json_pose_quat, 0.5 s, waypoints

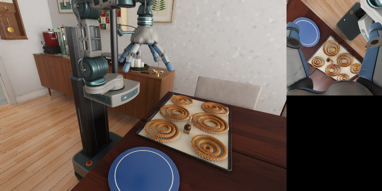R 367 -132 331, 0 0 -100, 0 100 0, 160, tips 0 -122 139, 122 0 139, 0 122 139, -122 0 139. Base. Camera 684 -660 478, -46 78 -41, 85 52 4
{"arm": {"position": [0.367, -0.132, 0.331], "rotation": [0.002, 0.000, -1.000, 0.001], "gripper": 0.160, "thumb": [0.000, -0.122, 0.139], "index": [0.122, 0.000, 0.139], "middle": [0.000, 0.122, 0.139], "ring": [-0.122, 0.000, 0.139]}, "base": [0.000, 0.000, 0.000]}

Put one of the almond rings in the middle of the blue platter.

{"arm": {"position": [0.477, -0.029, 0.242], "rotation": [-0.001, -0.075, -0.997, 0.000], "thumb": [0.000, -0.121, 0.139]}}
